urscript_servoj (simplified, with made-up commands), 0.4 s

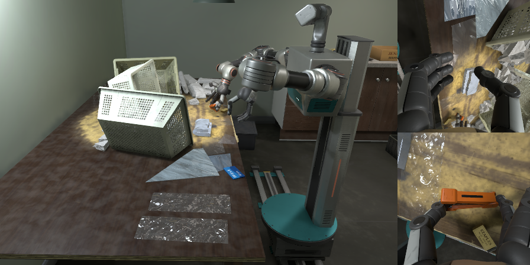R joints 75 77 -89 114 -101 53 -72, 501 -337 804, 37 24 -90, 37 -92 -10, 82, tips 0 -35 149, 23 101 131, 0 64 150, -23 101 131. L joints 104 32 -96 132 -108 88 101, 428 114 921, 47 0 -88, 88 0 47, 36, tips 0 27 144, 23 -26 147, 0 -26 147, -23 -26 147. Torso joints 595. Base. Camera 586 1458 1429, 1 -91 -41, -100 -1 1
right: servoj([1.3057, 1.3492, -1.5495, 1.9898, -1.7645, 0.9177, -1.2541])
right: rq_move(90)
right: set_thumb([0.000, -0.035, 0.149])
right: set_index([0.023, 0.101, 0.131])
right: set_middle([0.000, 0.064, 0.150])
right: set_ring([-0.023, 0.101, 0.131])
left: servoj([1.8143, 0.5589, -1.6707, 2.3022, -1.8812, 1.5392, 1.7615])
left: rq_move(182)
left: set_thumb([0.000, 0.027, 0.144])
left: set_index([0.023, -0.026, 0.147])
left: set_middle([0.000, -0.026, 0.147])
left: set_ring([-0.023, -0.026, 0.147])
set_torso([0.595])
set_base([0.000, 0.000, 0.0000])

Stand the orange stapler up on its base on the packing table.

right: servoj([1.1855, 1.4602, -1.5735, 2.0509, -1.9230, 0.5030, -1.2373])
right: rq_move(120)
right: set_thumb([0.000, -0.014, 0.145])
right: set_index([0.023, 0.105, 0.126])
right: set_middle([0.000, 0.030, 0.153])
right: set_ring([-0.023, 0.105, 0.126])
left: set_thumb([0.000, 0.027, 0.145])
